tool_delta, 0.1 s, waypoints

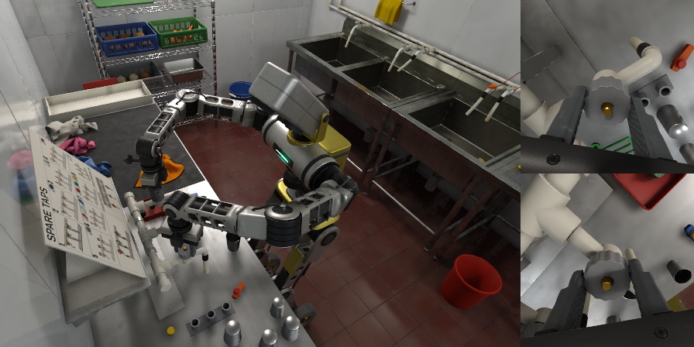R -312 869 803, 0 100 0, 5 0 100, 44. L -173 869 571, 0 100 0, 97 0 -26, 43. Base. Camera 1095, 5 68 73, 100 -7 0

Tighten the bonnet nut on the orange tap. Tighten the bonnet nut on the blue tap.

R500500499500500557490 L501500500500500557490 B500500500
